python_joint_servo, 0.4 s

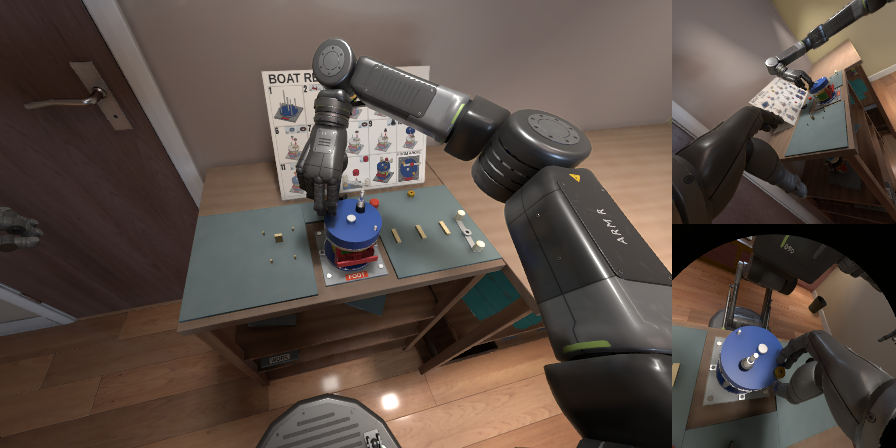R joints 105 22 -86 67 129 -107 -97, 489 -97 130, -2 -4 -100, -88 48 0, 26, tips 15 26 125, 24 67 125, 6 67 125, -10 40 66, -22 39 59. L joints 89 100 -72 109 154 -62 -68, 389 345 186, 21 -45 -87, -37 78 -50, 96, tips 15 12 123, 21 -106 124, 4 -106 125, -13 -107 122, -28 -104 102. Torso joints 182. Base. Head -13 40. Camera 157 -17 461, 63 -17 -76, -22 -97 4
right.servo_j([1.832, 0.387, -1.501, 1.178, 2.249, -1.874, -1.691])
right.gripper.move(0.026)
right.move_thumb(0.015, 0.026, 0.125)
right.move_index(0.024, 0.067, 0.125)
right.move_middle(0.006, 0.067, 0.125)
right.move_ring(-0.010, 0.040, 0.066)
right.move_little(-0.022, 0.039, 0.059)
left.servo_j([1.557, 1.741, -1.259, 1.895, 2.679, -1.081, -1.191])
left.gripper.move(0.096)
left.move_thumb(0.015, 0.012, 0.123)
left.move_index(0.021, -0.106, 0.124)
left.move_middle(0.004, -0.106, 0.125)
left.move_ring(-0.013, -0.107, 0.122)
left.move_little(-0.028, -0.104, 0.102)
torso.move(0.182)
base.move(0.000, 0.000, 0.000)
head.move(-0.227, 0.697)

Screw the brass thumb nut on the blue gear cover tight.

right.servo_j([2.031, 0.201, -1.888, 1.065, 2.375, -2.011, -2.325])
right.gripper.move(0.013)
right.move_thumb(0.015, 0.034, 0.125)
right.move_index(0.024, 0.062, 0.125)
right.move_middle(0.006, 0.060, 0.125)
right.move_little(-0.021, 0.039, 0.059)
left.servo_j([1.562, 1.742, -1.251, 1.898, 2.677, -1.083, -1.181])
torso.move(0.180)
head.move(-0.230, 0.697)
